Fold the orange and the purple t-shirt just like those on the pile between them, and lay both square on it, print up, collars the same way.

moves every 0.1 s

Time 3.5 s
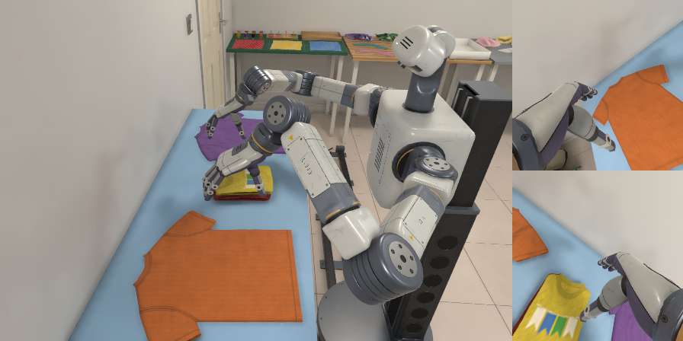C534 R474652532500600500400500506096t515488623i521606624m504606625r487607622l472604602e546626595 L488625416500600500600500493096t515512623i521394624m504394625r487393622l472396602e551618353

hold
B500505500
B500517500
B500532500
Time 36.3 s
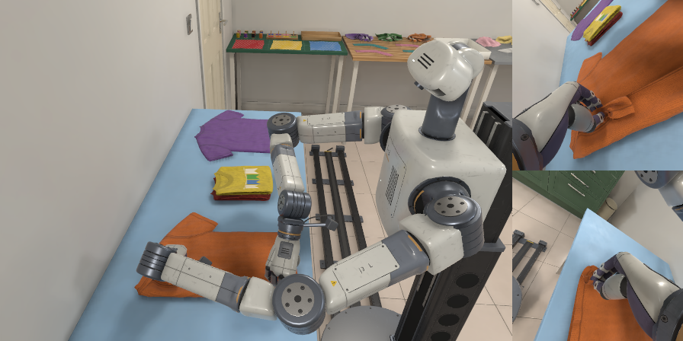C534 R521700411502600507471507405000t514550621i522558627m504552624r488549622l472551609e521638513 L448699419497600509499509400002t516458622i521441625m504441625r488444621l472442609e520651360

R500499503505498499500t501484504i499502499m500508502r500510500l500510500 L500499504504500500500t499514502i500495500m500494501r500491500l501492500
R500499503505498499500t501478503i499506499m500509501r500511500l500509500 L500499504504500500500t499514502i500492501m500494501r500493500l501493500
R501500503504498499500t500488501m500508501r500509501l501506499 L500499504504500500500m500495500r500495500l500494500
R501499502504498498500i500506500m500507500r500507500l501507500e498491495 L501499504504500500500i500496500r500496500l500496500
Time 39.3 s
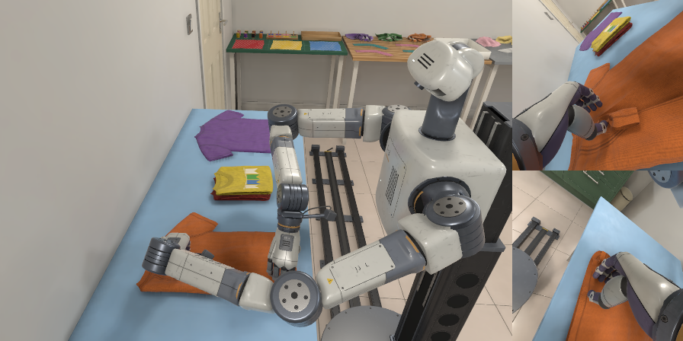C534 R523699422505598520477521405026t515526624i521567625m504567625r488568621l472570609e521632517 L448699432497598521499521402030t515476624i521431626m504431625r488430621l473429609e520654366

R500495500i500501500m500501500r500501500l500501500 L500495500t500501501i500499500r500499500
R500492500499500500500 L500491499499500500500
R500490501498500501500t500499500i500501500m500502500r500501500l500502500 L500489499498500500500t500501500i500498500m500499500r500499500l500499500
R500488501498500501500i500501500m500501500r500501500l500501500 L500488499498500500500i500499500r500499500
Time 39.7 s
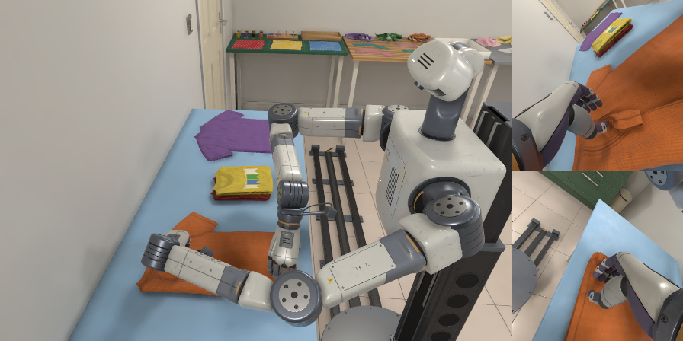C534 R523697422505598519477520405027t515526624i521568625m504568625r487569622l472570609e521631518 L448696432497598520499520402032t515477625i521430626m504430625r488429622l473428609e519653365

R500486501497500501500t500498500i500502500m500502500r500502500l500502500 L500487498497500500500t500501500i500499500m500498500r500498500l500498500
R499485499496500501500t500498500 L500486496496500500500i500499500
R499484498496499501500t500497500i500503500m500502500r500503500l500503500 L501484494495500500500t500502500i500498500m500498500r500498500l500498500
R497483497495497501500i500502500m500502500r500502500l500502500 L502483492495500500500
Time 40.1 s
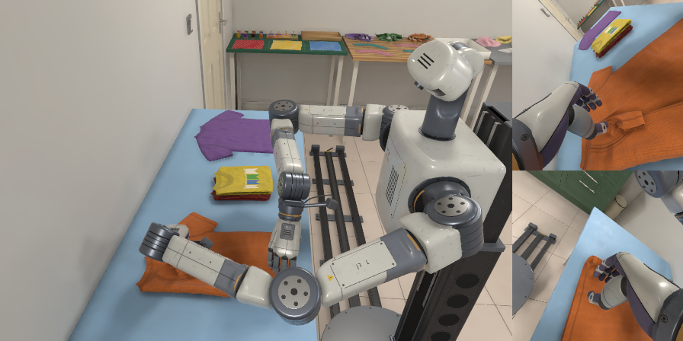C534 R522690422503599514477514404032t515524624i521570625m504570625r487571622l472573609e521629520 L448690430497599514499514401035t515478625i521428626m504428625r488427622l473426609e518650364

R496483497494497501500t500497500i500503500m500503500r500503500l500503500e502494509 L502483490494500500500t500502500i500498500m500498500r500499500l500498500
R496483496493497501500e502494507 L503484490493500500500r500499500
R496483495493496501500t500497500i500502500m500502500r500502500l500502500 L503485489493500500500t500502500r500499500e498484492
R496486495494496501500 L503486490494500500500i500499500r500499500l500499500
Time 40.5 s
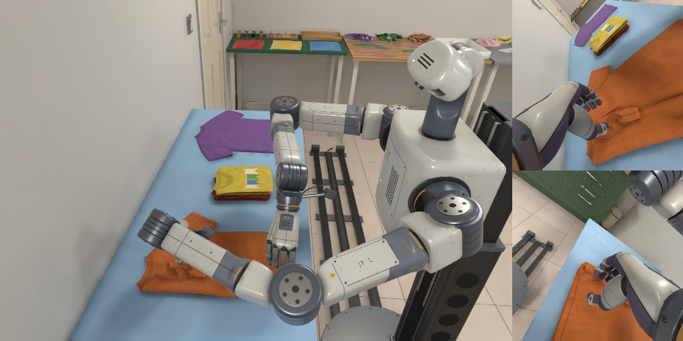C534 R521683420501600505482505402038t515521624i521573625m504573625r487574622l472576609e522627523 L449683426496600505499505400038t515480624i521426626m504426625r488426622l473424609e518644360

R496488496494497501500m500501500l500501500 L502488491495500500500
R498493498 L501493495
L500497497498500500500
L500500500
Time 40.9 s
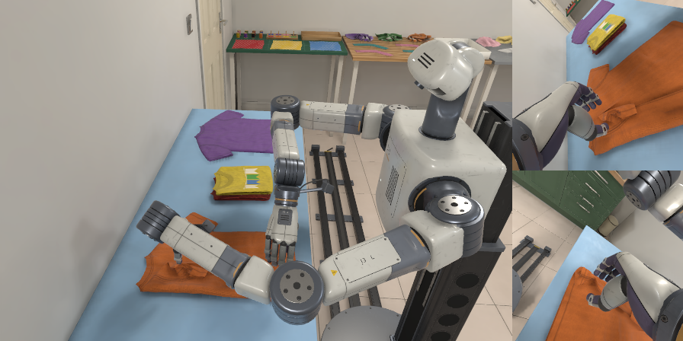C534 R520680419500600500484500401040t515520624i521574625m504574625r487575622l472577609e523627525 L450680423496600500499500400040t515481624i521426626m504426625r488425622l472423609e518641359

hold
hold
hold
L498505501t500502500i500498500m500498500r500498500l500498500
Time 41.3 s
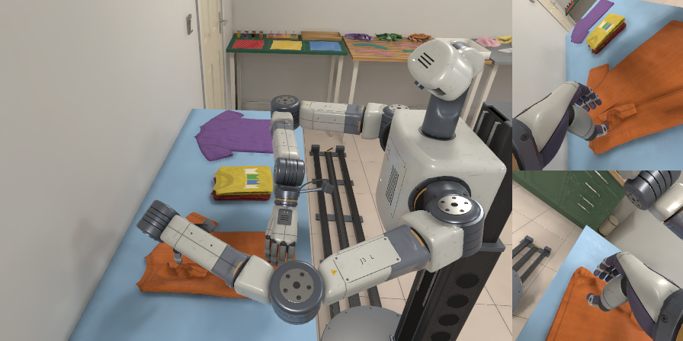C534 R520680419500600500484500401040t515520624i521574625m504574625r487575622l472577609e523627525 L450680423496600500499500400040t515481624i521426626m504426625r488425622l472423609e518641359

L496511502
L494515503
L493516503
L493517503
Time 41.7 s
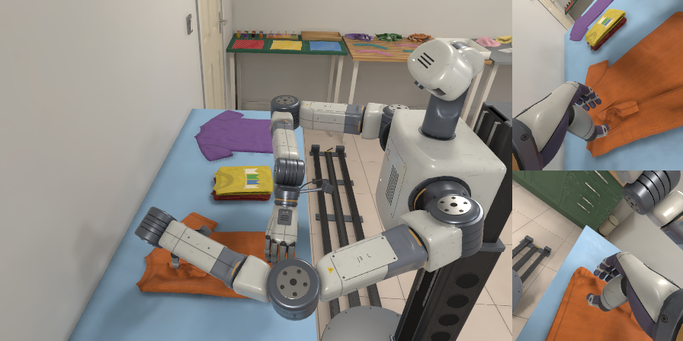C534 R520680419500600500484500401040t515520624i521574625m504574625r487575622l472577609e523627525 L447686424496600500499500400043t515482624i521424626m504424625r487424622l472421609e517643362

L494519502
L496519502
L497517501500500500500
L498515501
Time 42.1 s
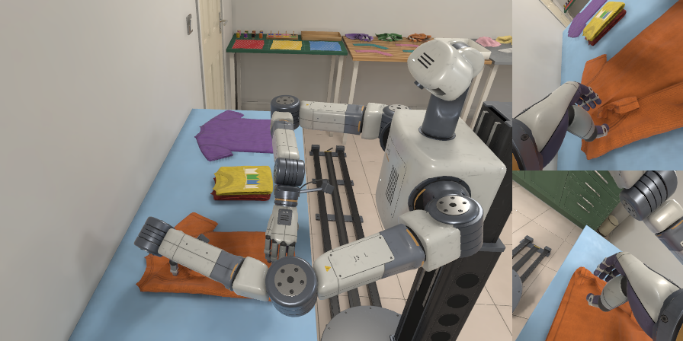C534 R520680419500600500484500401040t515520624i521574625m504574625r487575622l472577609e523627525 L446693425496600500499500400044t515482624i521424626m504424625r487424622l472421609e517646366

L499515501
L500514501
L500511500
L500509500
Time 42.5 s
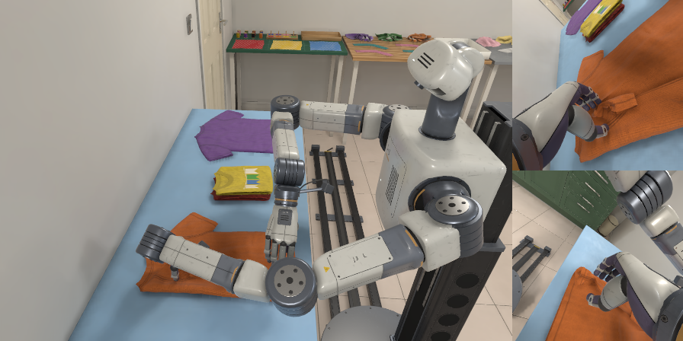C534 R520680419500600500484500401040t515520624i521574625m504574625r487575622l472577609e523627525 L445699425496600500499500400044t515482624i521424626m504424625r487424622l472421609e517648368

L500507500
hold
L500501500
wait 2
L500501501t500496500i500503500m500501500r500506500l500507500
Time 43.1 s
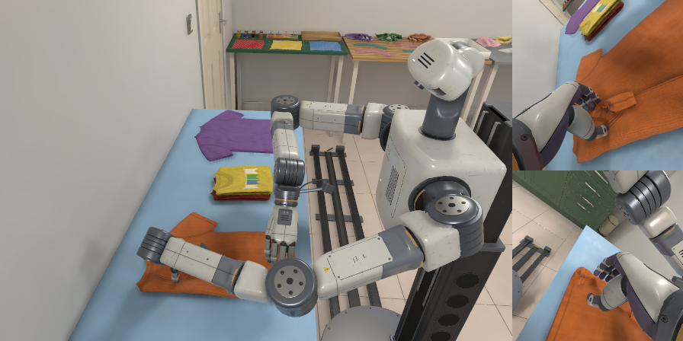C534 R520680419500600500484500401040t515520624i521574625m504574625r487575622l472577609e523627525 L445700425496600500499500400043t515482624i521424626m504424625r487424622l472422609e517649368

L500502502t501491499i500505499m500503499
Lt501485498i499508499m500504499r500505500
L500500502t501483496i499509498m500506499r500504500l500503500
L500500502t501487497i500508499r500504500l500503500
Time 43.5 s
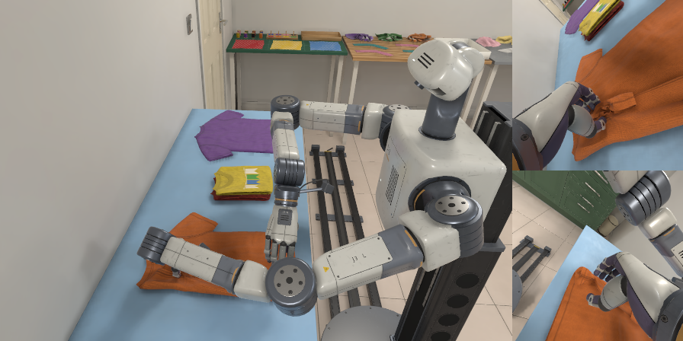C534 R520680419500600500484500401040t515520624i521574625m504574625r487575622l472577609e523627525 L445701426496600500499500400019t516466622i520433624m504430624r488431622l472429609e517649369

L500500503t500491498i500506499m500505500r500504500l500504500
L500500502i500504500m500504500r500504500l500504500
L500500502i500504500m500504500r500504500l500504500
L500500502m500503500r500504500l500504500
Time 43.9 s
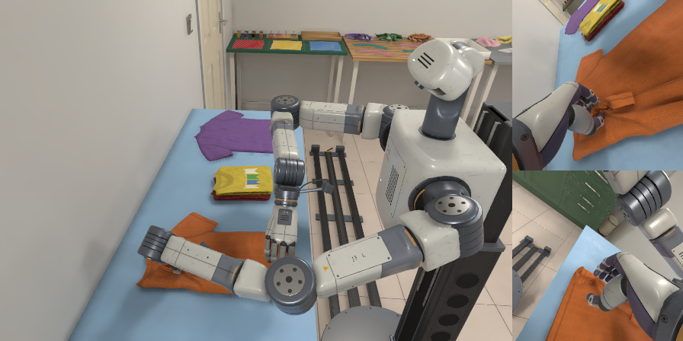C534 R520680419500600500484500401040t515520624i521574625m504574625r487575622l472577609e523627525 L446701427496600500499500400009t516461621i521438624m504435624r488436622l472434609e517649369

L500500502t500498500i500503500m500503500r500504500l500504500
L500500502m500503500r500503500
Lt500496499i500504499r500503500l500502500
L500500502t500495499i500504499m500503500l500502500
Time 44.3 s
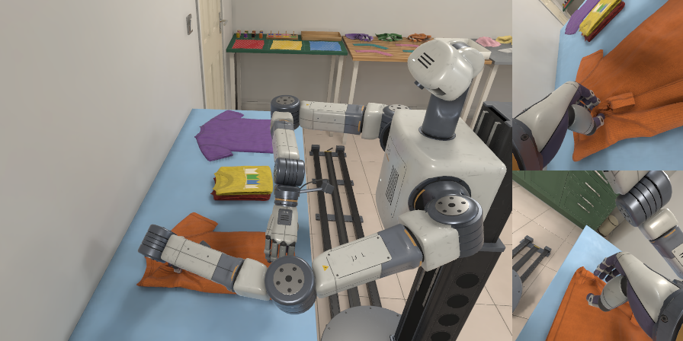C534 R520680419500600500484500401040t515520624i521574625m504574625r487575622l472577609e523627525 L446701428496600500499500400007t516460621i521440624m504438624r487440622l472438609e517649370

Lt500494498i500505498m500503499r500502500l500502500
L500500502t501492498i500505499m500503499r500502500l500502500
L500500502i500506498r500502500
Lm500502500l500501500
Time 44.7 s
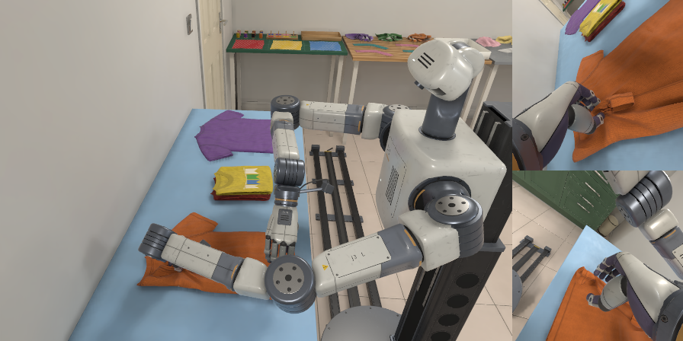C534 R520680419500600500484500401040t515520624i521574625m504574625r487575622l472577609e523627525 L446701428496600500499500400004t516459622i521440624m504440624r487442622l472440609e517649370

Lt501492497i499507498m501503499r500502500l500502500
hold
Lm500503499
Lt501491497
Li500507498
Lr500501500
Li500508498l500501500
hold
Lt501490496m500503499
Lr500501500
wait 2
L500498499i500508497m501503499l501501500
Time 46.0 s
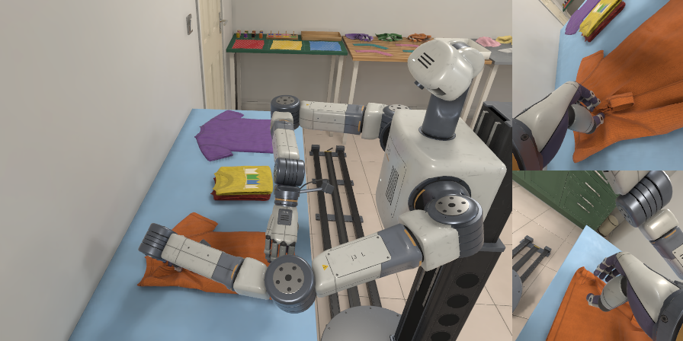C534 R520680419500600500484500401040t515520624i521574625m504574625r487575622l472577609e523627525 L446701428496600500499500400003t516459622i521441625m504441624r487445622l472443609e517649370

L500494498
L499490496
L500489494
L500488492
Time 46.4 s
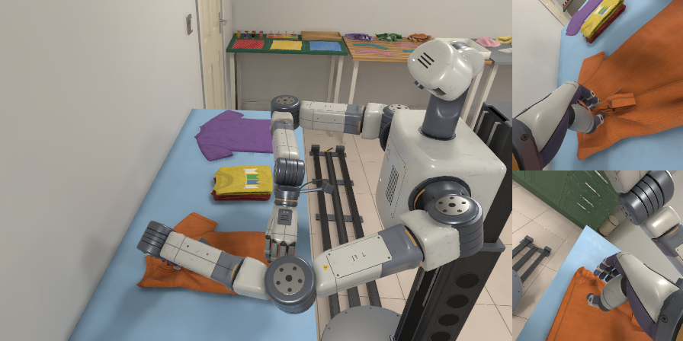C534 R520680419500600500484500401040t515520624i521574625m504574625r487575622l472577609e523627525 L445698427496600500499500400003t516459622i521441625m504441624r487445622l473444609e517648369

L500487491e499492491
L499487489
L499487486
L500487483
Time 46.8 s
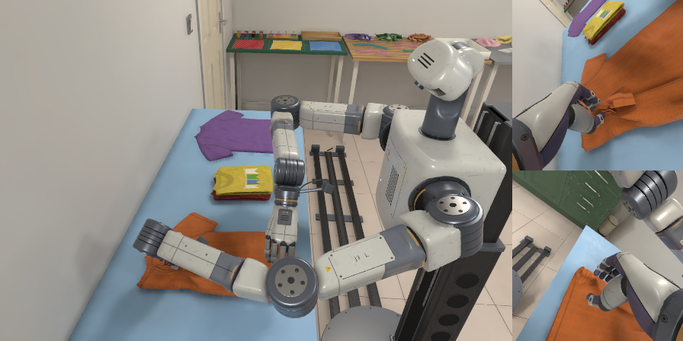C534 R520680419500600500484500401040t515520624i521574625m504574625r487575622l472577609e523627525 L445692422496600500499500400003t516459622i521441625m504441624r487445622l473444609e517645365

L499486480
L499487478
L499489477
L499494477
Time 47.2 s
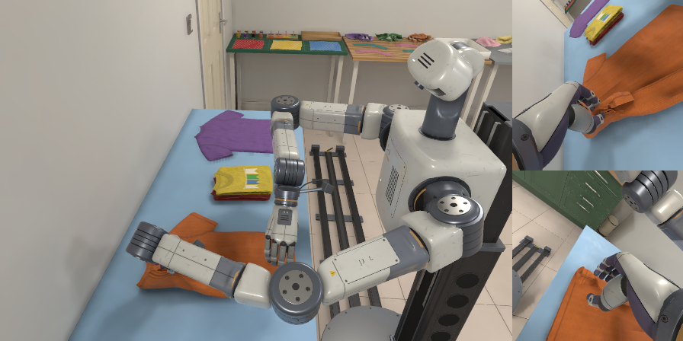C534 R520680419500600500484500401040t515520624i521574625m504574625r487575622l472577609e523627525 L445687414496600500499500400003t516459622i521441625m504441624r487445622l473444609e518643360

L499498477
L499501478
L500502480
L500503482
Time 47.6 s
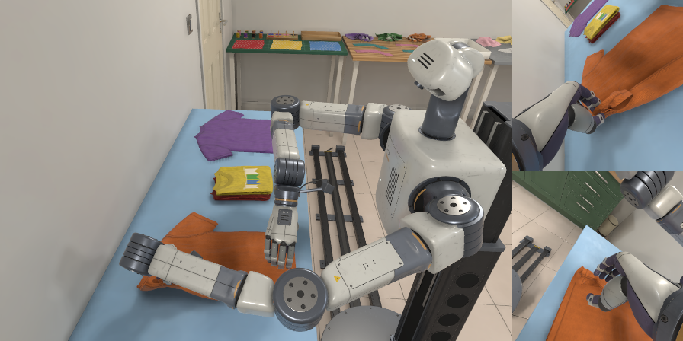C534 R520680419500600500484500401040t515520624i521574625m504574625r487575622l472577609e523627525 L445687405496600500499500400003t516459622i521441625m504441624r487445622l473444609e519643356

L500504483
L499505485
L500505487
L500504492
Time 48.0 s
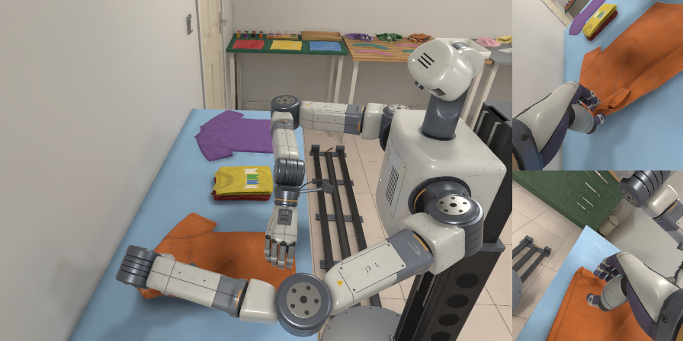C534 R520680419500600500484500401040t515520624i521574625m504574625r487575622l472577609e523627525 L444688398496600500499500400003t516459622i521441625m504441624r487445622l473444609e520643354

hold
hold
hold
hold
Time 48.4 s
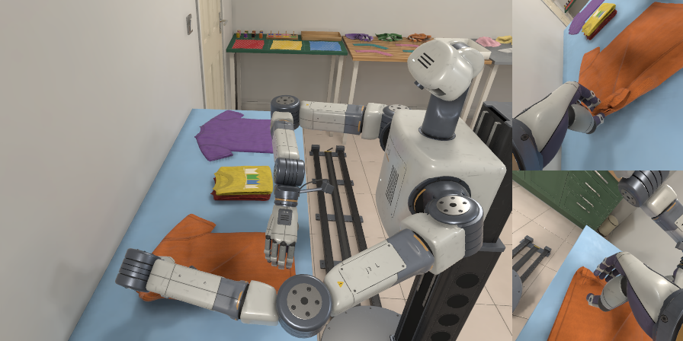C534 R520680419500600500484500401040t515520624i521574625m504574625r487575622l472577609e523627525 L444689398496600500499500400003t516459622i521441625m504441624r487445622l473444609e520644353

hold
hold
R500505495502497500500t500498500i500502500m500502500r500502500l500502500
R499509490505494499500
R499513486507493499500m500501500
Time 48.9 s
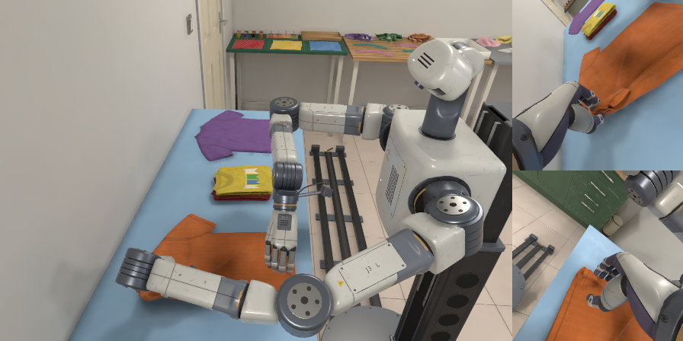C534 R519682416501600504490504401043t515518624i521576625m504576625r487576622l472578609e522627522 L444689398496600500499500400003t516459622i521441625m504441624r487445622l473444609e520644353

R499514485507492500500
R499515485507492500500
R499516486507492500500
R499516487507493500500
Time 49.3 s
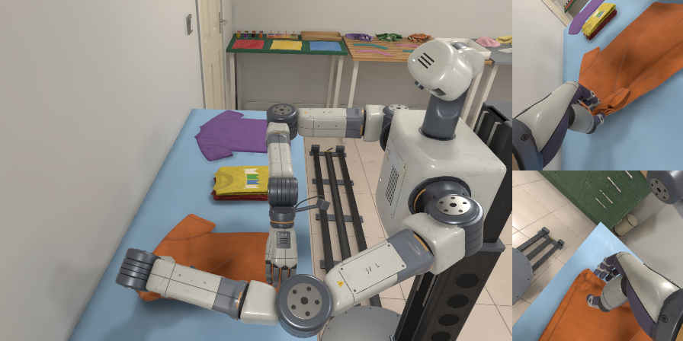C534 R519688411500599513499513401043t515518624i521576625m504576625r487576622l472578609e519628510 L444689398496600500499500400003t516459622i521441625m504441624r487445622l473444609e520644353

R500516489506494500500
R500515492505495500500
R500514496504495500500
R499513498503496501500
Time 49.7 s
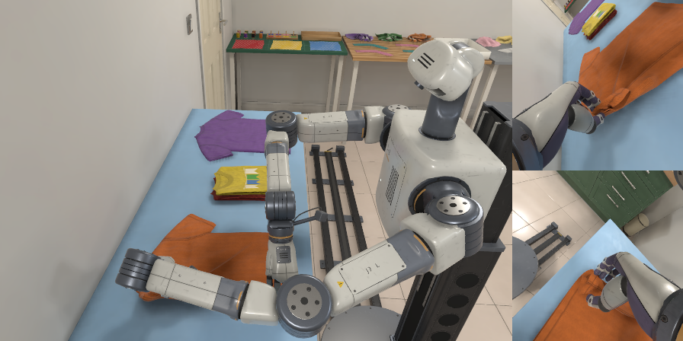C534 R519695408499598522508522403043t515518624i521576625m504576625r487576622l472578609e519631502 L444689398496600500499500400003t516459622i521441625m504441624r487445622l473444609e520644353

R499512499502498501500
R500511500502499500500
R500509500501499500500
R500507500
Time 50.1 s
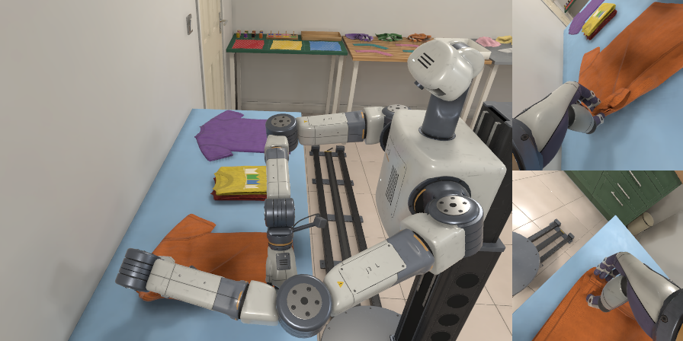C534 R519699408498597524510524403043t515518624i521576625m504576625r487576622l472578609e519633500 L444689398496600500499500400003t516459622i521441625m504441624r487445622l473444609e520644353

R500506500500499500500
hold
hold
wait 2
R500500501501501500500m500501500
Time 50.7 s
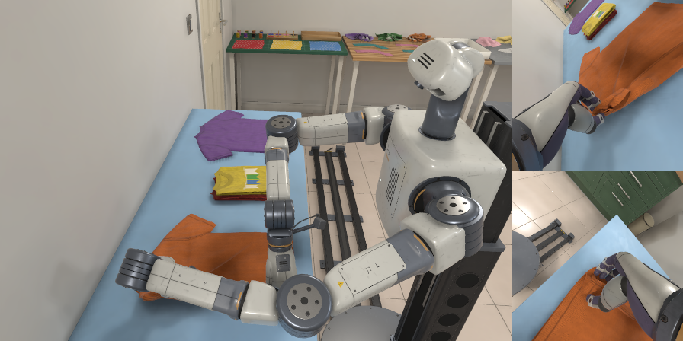C534 R519700408498597524511524403043t515518624i521575625m504575625r487576622l472578609e519634500 L444689398496600500499500400003t516459622i521441625m504441624r487445622l473444609e520644353

R500499502 L500500501
R500498503500502500500 L500500503
R500498504m500501501 L501501504e499497499
R500498504500502500500 L501501505
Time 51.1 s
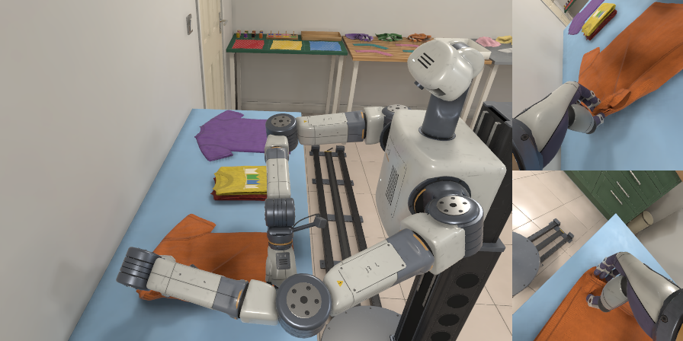C534 R519699409498597524508524403043t515518624i521576625m504577626r487576622l472578609e519633501 L445689399497600500499500400003t516459622i521441625m504441624r487445622l473444609e520643353

R501498504 L500501506
R501499504m500499499e500495505 L500502508
R500499505500501500500 L500503509
R500499505500502500500 L501504512
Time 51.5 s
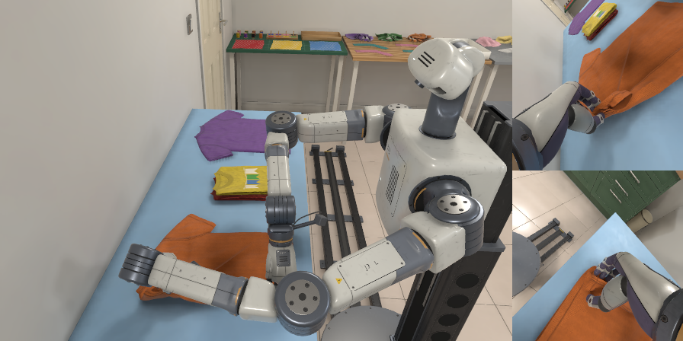C534 R519699411499597524507524403043t515518624i521576625m504576625r487576622l472578609e519632503 L445690402496600500499500400003t516459622i521441625m504441624r487445622l473444609e520643354

R501500505 L501506515
R501500505500501500500 L500507516
R501500505500501500500 L500508516
R501500505500501500500 L500509513
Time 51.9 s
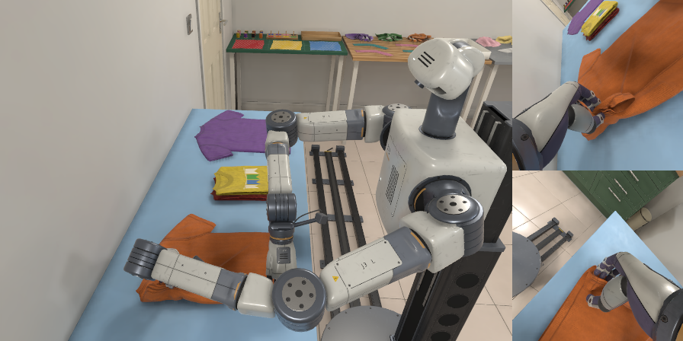C534 R519699413499597524505524403043t515518624i521576625m504576625r487576622l472578609e519631505 L445693409497600500499500400003t516459622i521441625m504441624r487445622l473444609e519645358

R502500506500501500500 L500509510
R501500506500501500500 L500508508
R501500506500501500500 L500508507
R501500506500501500500 L500508505
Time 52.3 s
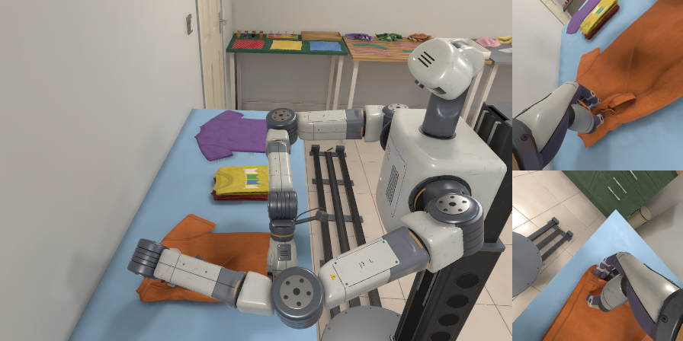C534 R520699416499597524503524403043t515518624i521576625m504576625r487576622l472578609e519631508 L445697412496600500499500400003t516459622i521441625m504441624r487445622l473444609e519646360

R501500507500501500500 L500508503
R501500507 L500507502
R502500507500501500500 L500506502
hold
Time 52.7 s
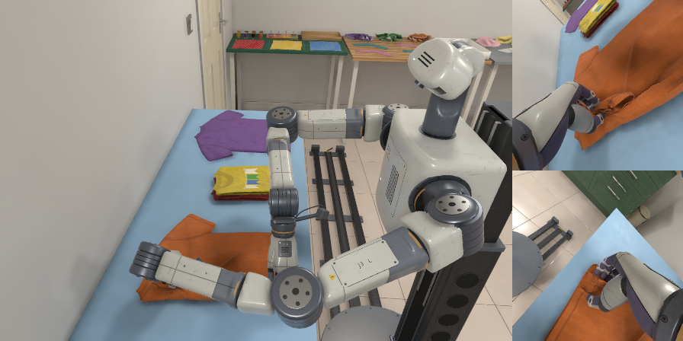C534 R521699418500597524502524403043t515518624i521576625m504576625r487576622l472578609e520631511 L445699413496600500499500400003t516459622i521441625m504441624r487445622l473444609e519648361

hold
R500500500
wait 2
R500499500 L500500501t500491497i499507498m500503499l500499500
R500498499 Lt499500500i499501499m500499500r500495500l499495500
R500497498 L500500501t499509502i500496500m500495501r500492500l499490500
